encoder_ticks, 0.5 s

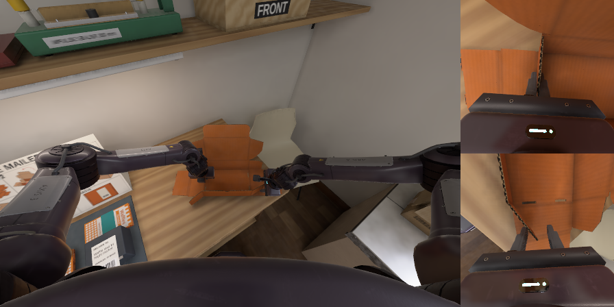R joints 81 47 -122 105 -31 -22 44, 467 -156 33, 32 21 -92, 94 1 33, 40. L joints 71 31 -104 86 -53 -28 139, 521 126 17, 29 0 -96, 0 -100 0, 2. Torso joints 804. Base. Head 0 52. Camera 129 -2 708, 62 0 -78, 0 -100 0
2970,2588,662,3243,1698,1795,2549,40,2855,2405,860,3029,1447,1730,3631,2,804,0,0,2048,2047,2635

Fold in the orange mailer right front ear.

2960,2440,743,3085,1560,1965,2639,30,2846,2400,852,3019,1456,1732,3622,0,803,0,0,2048,2047,2635
